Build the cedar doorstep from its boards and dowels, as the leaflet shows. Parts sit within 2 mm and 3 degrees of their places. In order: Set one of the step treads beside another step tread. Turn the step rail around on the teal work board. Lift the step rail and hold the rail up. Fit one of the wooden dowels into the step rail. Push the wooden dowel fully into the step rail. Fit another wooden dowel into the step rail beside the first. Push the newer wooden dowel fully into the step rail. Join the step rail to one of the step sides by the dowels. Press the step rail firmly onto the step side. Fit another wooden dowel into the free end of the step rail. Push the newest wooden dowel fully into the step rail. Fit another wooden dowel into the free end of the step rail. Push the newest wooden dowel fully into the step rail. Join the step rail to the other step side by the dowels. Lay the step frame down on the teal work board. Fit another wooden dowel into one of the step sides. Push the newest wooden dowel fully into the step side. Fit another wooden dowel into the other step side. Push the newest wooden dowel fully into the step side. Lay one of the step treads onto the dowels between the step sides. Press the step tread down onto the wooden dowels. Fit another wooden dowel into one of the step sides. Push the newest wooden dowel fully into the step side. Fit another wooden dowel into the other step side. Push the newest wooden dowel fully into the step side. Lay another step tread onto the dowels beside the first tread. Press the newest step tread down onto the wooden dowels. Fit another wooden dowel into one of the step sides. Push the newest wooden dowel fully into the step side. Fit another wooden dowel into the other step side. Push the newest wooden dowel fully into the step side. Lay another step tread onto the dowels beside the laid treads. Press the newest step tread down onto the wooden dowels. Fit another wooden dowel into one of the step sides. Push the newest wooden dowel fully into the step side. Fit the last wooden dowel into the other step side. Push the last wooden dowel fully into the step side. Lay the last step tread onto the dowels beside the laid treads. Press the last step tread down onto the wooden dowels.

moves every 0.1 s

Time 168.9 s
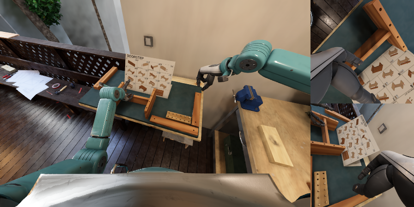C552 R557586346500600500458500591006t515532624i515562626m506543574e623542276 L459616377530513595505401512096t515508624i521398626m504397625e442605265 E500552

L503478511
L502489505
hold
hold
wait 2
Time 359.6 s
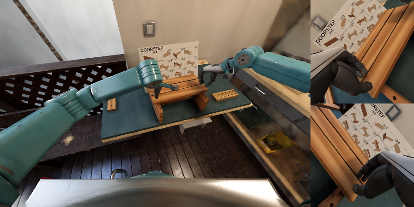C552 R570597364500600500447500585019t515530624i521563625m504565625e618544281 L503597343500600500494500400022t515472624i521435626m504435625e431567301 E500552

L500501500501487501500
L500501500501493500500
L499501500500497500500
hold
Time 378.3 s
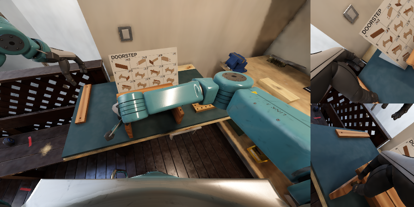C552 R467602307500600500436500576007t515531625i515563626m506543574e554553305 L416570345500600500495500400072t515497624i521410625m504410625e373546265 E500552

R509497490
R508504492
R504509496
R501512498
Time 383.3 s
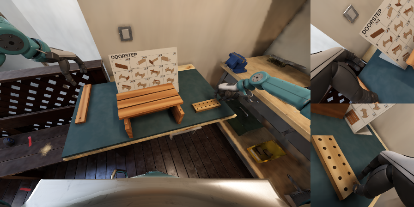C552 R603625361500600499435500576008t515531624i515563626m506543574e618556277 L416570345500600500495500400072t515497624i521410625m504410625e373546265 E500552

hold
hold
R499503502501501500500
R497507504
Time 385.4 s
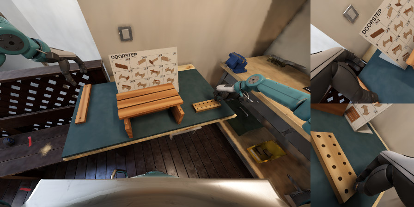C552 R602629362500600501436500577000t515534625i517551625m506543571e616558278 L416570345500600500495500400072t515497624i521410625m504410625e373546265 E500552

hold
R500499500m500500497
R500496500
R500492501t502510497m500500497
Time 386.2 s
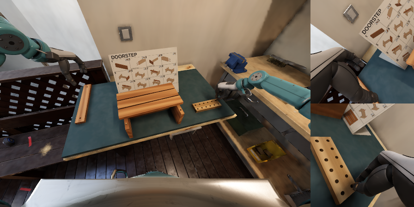C552 R602623362500600500436500577000t515533625i517551625m506544565e618556277 L416570345500600500495500400072t515497624i521410625m504410625e373546265 E500552

R495474497e509483494
R488465494
R479456489
R471451485
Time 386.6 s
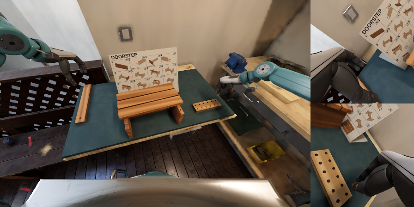C552 R597609360500600501436500577000t515533625i517551625m506545564e623548273 L416570345500600500495500400072t515497624i521410625m504410625e373546265 E500552

R464453482
R459461480
R453476476
R447491473e501493499
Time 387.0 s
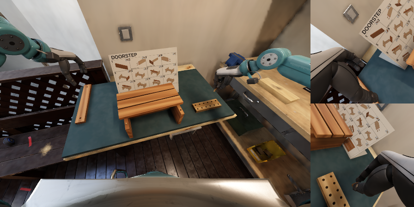C552 R579593351501600501436500577000t515534625i517551625m506545564e626542269 L416570345500600500495500400072t515497624i521410625m504410625e373546265 E500552

R443501471e498496504
R441505471e494499510
R441507471
R444507472
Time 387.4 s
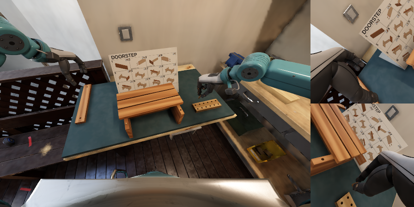C552 R555594339501600501436500577000t515534625i517551625m506545564e624541272 L416570345500600500495500400072t515497624i521410625m504410625e373546265 E500552

R452507476
R462508481
R475511488
R486513493
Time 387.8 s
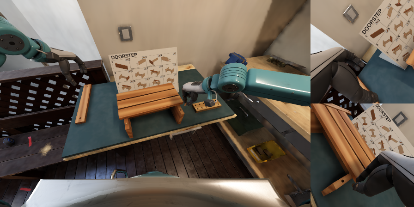C552 R538598330500600501436500577000t515534625i517551625m506545564e619544279 L416570345500600500495500400072t515497624i521410625m504410625e373546265 E500552

R494510497t503511497i500497499m500500499
hold
hold
hold
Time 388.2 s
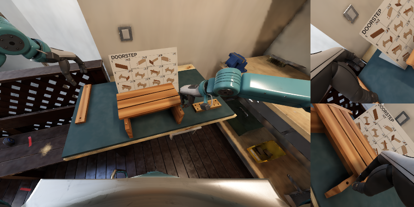C552 R536601330500600501436500577000t516534625i517552626m506545564e618546280 L416570345500600500495500400072t515497624i521410625m504410625e373546265 E500552

R497500498
R494501495
R494502494
R495503495
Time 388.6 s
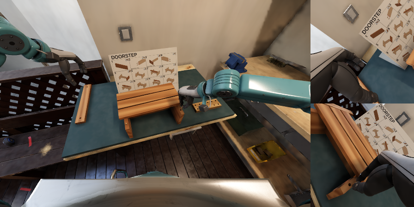C552 R535601328500600501436500577000t516534625i517552626m506545564e617546281 L416570345500600500495500400072t515497624i521410625m504410625e373546265 E500552

R497503498
R499504500
R500504501
R500504502t500510497
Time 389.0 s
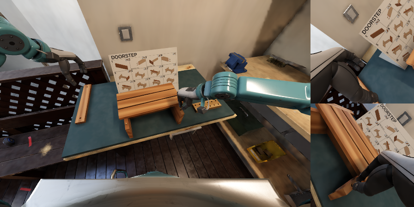C552 R534603328500600500436500577000t516534625i517552626m506545564e617547281 L416570345500600500495500400072t515497624i521410625m504410625e373546265 E500552

hold
hold
hold
hold
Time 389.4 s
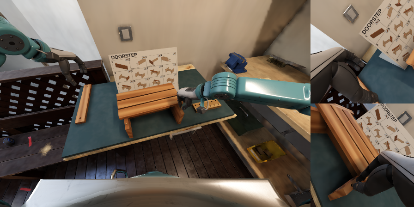C552 R534603328500600500436500577000t516534625i517552626m506545564e617548281 L416570345500600500495500400072t515497624i521410625m504410625e373546265 E500552

hold
R500501500
R500501499
R500502499
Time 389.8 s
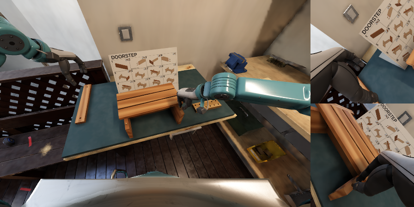C552 R534603328500600501436500577000t516535625i516553626m506545564e617548281 L416570345500600500495500400072t515497624i521410625m504410625e373546265 E500552

Rt501507498i501497499
Rt500502500i500498500
R501502500t500499500i499500500
Rt500498500i500501500
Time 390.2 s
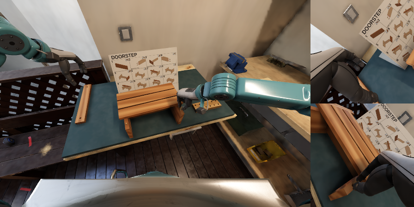C552 R534604328500600501436500577000t516534625i516554626m506545564e617548281 L416570345500600500495500400072t515497624i521410625m504410625e373546265 E500552

R501501500t500497500i500501500
Rt500497500i500502500
Rt500495500i499506500m500500502
Ri499510499m500499505
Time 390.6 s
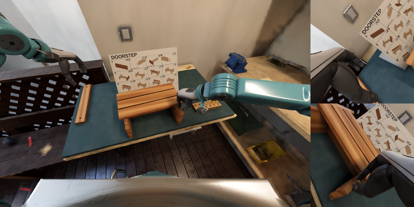C552 R534604328500600500436500577007t515530625i516558626m506544565e617548281 L416570345500600500495500400072t515497624i521410625m504410625e373546265 E500552

Rt500499500i499508499m500499504
Rt500502500i500504500m500498505
Rm500498504
Ri500499500m500499504
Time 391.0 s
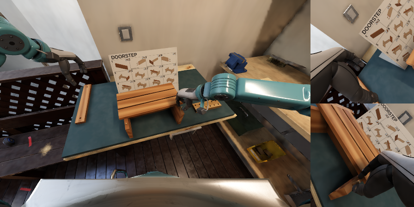C552 R534604328500600500436500577008t516531625i516564626m506542571e617548281 L416570345500600500495500400072t515497624i521410625m504410625e373546265 E500552

hold
R500499500m500501502
R500498500
R500493499
R502489498m500501501
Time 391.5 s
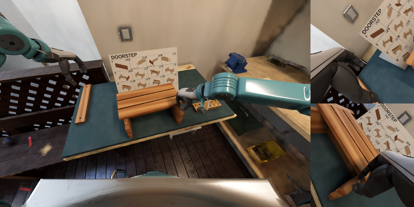C552 R534603328500600501436500577007t516531625i516563626m506543573e617547281 L416570345500600500495500400072t515497624i521410625m504410625e373546265 E500552

R506491493m500501501
R509497489
R508503491
R504508495
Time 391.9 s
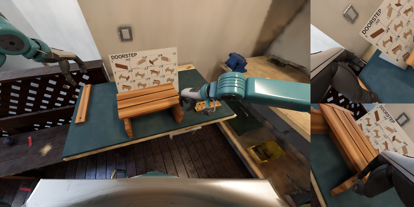C552 R537601325500600501436499577008t516531625i515564626m506544574e620546278 L416570345500600500495500400072t515497624i521410625m504410625e373546265 E500552

R502512498
R501514499i500497499
R502516498i500497500e500503500
R502519498i500497500
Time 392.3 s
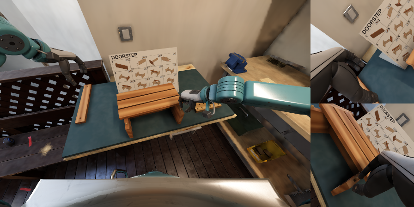C551 R537603325499600503436497577008t516531625i515564625m506544574e620547277 L416570345500600500495500400072t515497624i521410625m504410625e373546265 E500552

R502521497
R503523497
R503525496
R504526496
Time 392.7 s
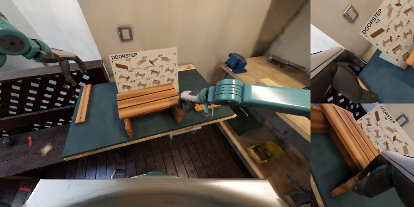C551 R536605326498600504436495577007t516531625i516561625m506544574e620549278 L416570345500600500495500400072t515497624i521410625m504410625e373546266 E500552

R504525495
Ri499502501
hold
Ri499503502
Ri499504502
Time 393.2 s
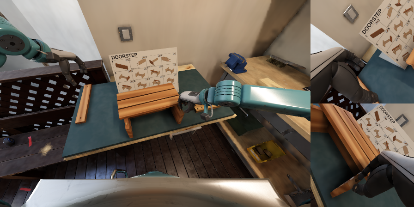C551 R536606326498600505436495577006t516531625i516560624m506544574e620549278 L416570345500600500495500400072t515497624i521410625m504410625e373546266 E500552

hold
R504522494i499505502
R504514495
R504503495i499505503
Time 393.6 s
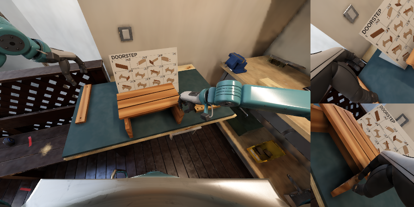C551 R536605325498600504436496577007t516531625i515562625m506544574e620549277 L416570345500600500495500400072t515497624i521410625m504410625e373546266 E500552

R503488496i499504502
R502474499
R500470500i500498499
R499478500i501497499
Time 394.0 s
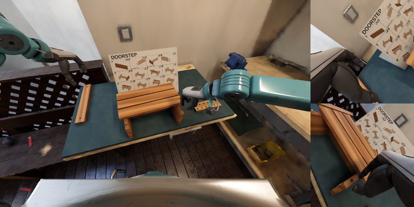C552 R537597324500600501436499577009t516531625i515565627m506544574e621544277 L416570345500600500495500400072t515497624i521410625m504410625e373546265 E500552

R500488500i501497499
hold
R500500500
hold
hold
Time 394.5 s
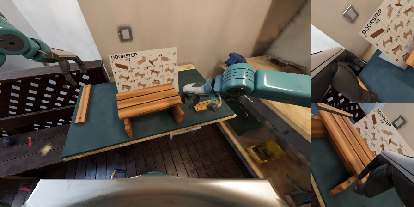C552 R537594324500600501436500577007t516531625i516562626m506544574e621543277 L416570345500600500495500400072t515497624i521410625m504410625e373546265 E500552

hold
Rt499499500i499502500m500500501
Rt499490502i500513502m499500511
Rt499475502i499527502m498514535
Rt500464499i503535499m497537547
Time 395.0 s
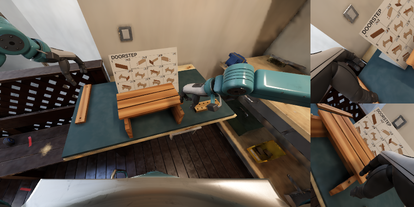C552 R537594324500600501436500577023t515521627i515575628m506544588e621543277 L416570345500600500495500400072t515497624i521410625m504410625e373546265 E500552

Rt501466496i503530496m498558538
Ri506518496m500544518
Rm501527502
Rm501513499
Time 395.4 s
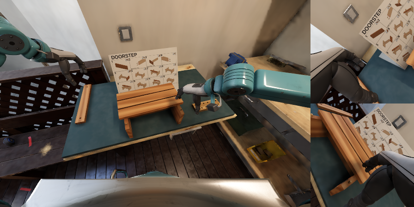C552 R537594324500600501436500577096t515489623i520605624m504598626e621543277 L416570345500600500495500400072t515497624i521410625m504410625e373546265 E500552

Rt500499500
B500502498
B500512487
B500527470
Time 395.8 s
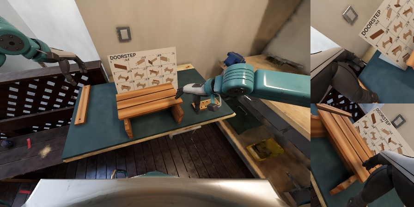C552 R537594324500600501436499577096t515488623i521606624m504606625e620543279 L416570345500600500495500400072t515497624i521410625m504410625e373546264 E500552

B501541454
B502550444
B502553441
B502548446
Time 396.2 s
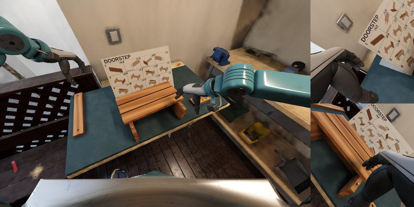C552 R537594324500600501436500577096t515488623i521606624m504606625e622543280 L416570345500600500495500400072t515497624i521410625m504410625e375546263 E500552

B501537458
B500522475
hold
hold
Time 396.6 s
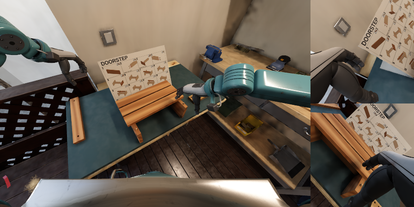C552 R537594324500600501436500577096t515488623i521606624m504606625e621543277 L416570345500600500495500400072t515497624i521410625m504410625e373546266 E500552

hold
hold
hold
hold
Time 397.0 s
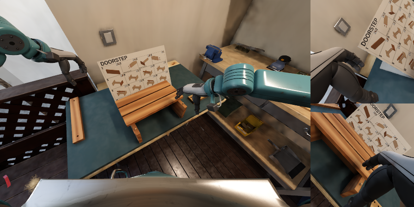C552 R537594324500600501436500577096t515488623i521606624m504606625e621543277 L416570345500600500495500400072t515497624i521410625m504410625e373546265 E500552

hold
L495503499500504500500t500497500i500502500m500502500
L488507498500509500500t500495500i500503500m500501500
L481512497500515500500t500486500i499508500m500504499
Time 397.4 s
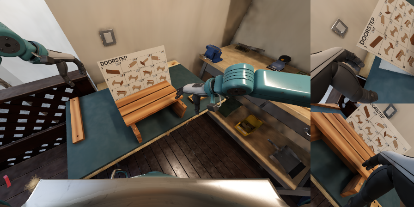C552 R537594324500600501436500577096t515488623i521606624m504606625e621543277 L413572344500600500486500401067t516493624i521412625m504411625e372546263 E500552

L476515496500520500500t500496500i500502500m500501500
L471517495500524500500t500503500i500499500m500501500
L467519495500526500500
L466520495500527500500
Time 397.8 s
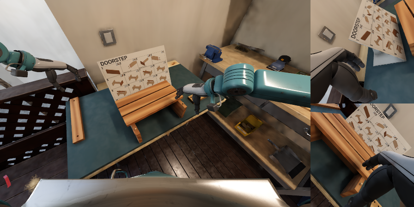C552 R537594324500600501436500577096t515488623i521606624m504606625e621543277 L402579342500600500456500410065t515492624i521413625m504412625e369545255 E500552

L466520495500528500500
L468520495500528501500
L469522495500526501500
L471529495500523500500
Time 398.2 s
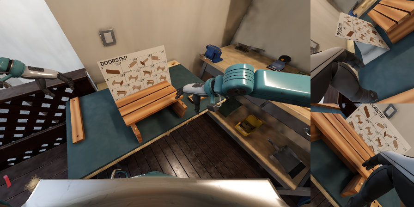C552 R537594324500600501436500577096t515488623i521606624m504606625e621543277 L386589340500600500422500437066t515494624i521413625m504412625e370548257 E500552

L475538496500519500500
L481548497500513501500
L487555498500507501500
L491552498
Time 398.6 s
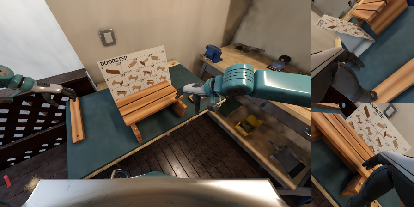C552 R537594324500600501436500577096t515488623i521606624m504606625e621543277 L379610338501600500413501451066t515494624i521413625m504412625e373556262 E500552

L493545499
L496533499
L498522500e504505503
L498511500
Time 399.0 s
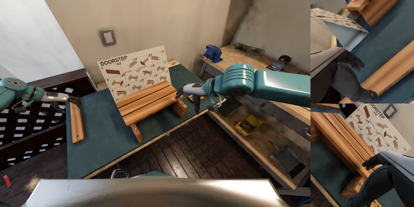C552 R537594324500600501436500577096t515488623i521606624m504606625e621543277 L377623338501600500413500451066t515494624i521413625m504412625e376561264 E500552

hold
hold
hold
L499509500500500501500
L499518500501500501500
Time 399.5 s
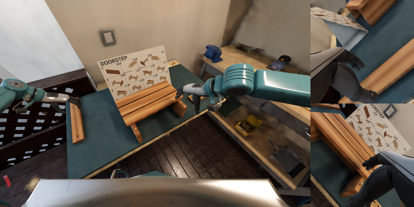C552 R537594324500600501436500577096t515488623i521606624m504606625e621543277 L377625338500600500413500451066t515494624i521413625m504412625e377561265 E500552

L499521501
L499518501
L499515500
L500513500
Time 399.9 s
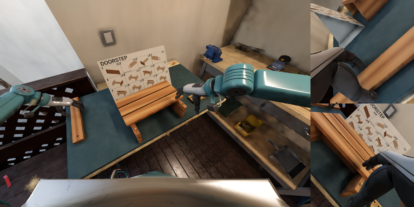C552 R537594324500600500436500577096t515488623i521606624m504606625e621543277 L376633338500600501413500451066t515494624i521413625m504412625e379565267 E500552

L500508500
hold
hold
hold
Lt500494500i500506500m500506500
